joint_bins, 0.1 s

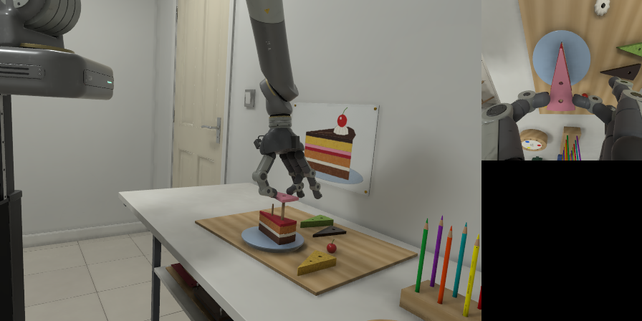R joints 11 62 40 101 -85 54 26, 593 145 145, 8 -13 -99, 87 49 0, 37, tips 0 -32 159, 30 94 176, 0 28 160, -30 100 175. Torso joints 943. Base. Camera 403 -747 365, 8 99 -15, 100 -8 6

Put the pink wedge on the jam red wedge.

128 129 127 128 128 127 129 37 128 128 128 128 128 128 128 129 129 128 128 128 128 128 128 128
